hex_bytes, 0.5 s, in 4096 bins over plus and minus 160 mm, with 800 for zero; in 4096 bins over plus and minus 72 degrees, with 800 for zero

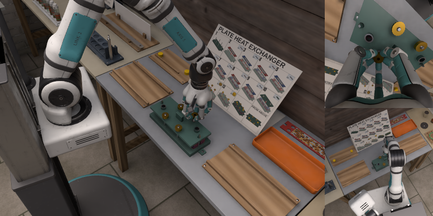R 139 785 744, 0 100 0, -27 0 96, 21, tips 0 -20 146, 17 -6 146, 10 14 146, -11 15 146, -19 -7 146. Base. Camera 886, 1 71 70, 100 -2 0

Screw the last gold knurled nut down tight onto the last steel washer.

8037FA88B800800800F5B8008107F180080080080780280F800800800800800800800800800
